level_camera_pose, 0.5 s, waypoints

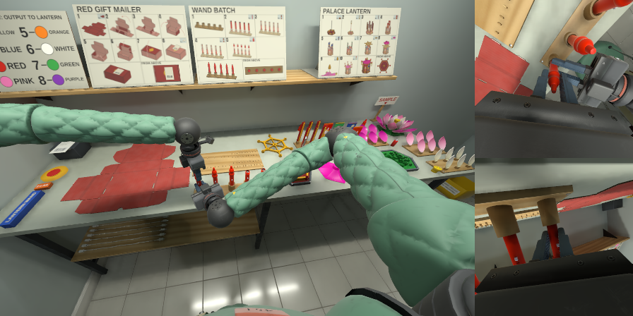R -160 539 428, -52 31 80, -84 0 -54, 18. L -162 484 433, 0 100 0, 54 0 -84, 23. Base. Camera 612, 0 67 75, 100 0 0
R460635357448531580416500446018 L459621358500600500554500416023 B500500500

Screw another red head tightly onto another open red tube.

R460635357448531580416500446036 L460620358500600499554500416040
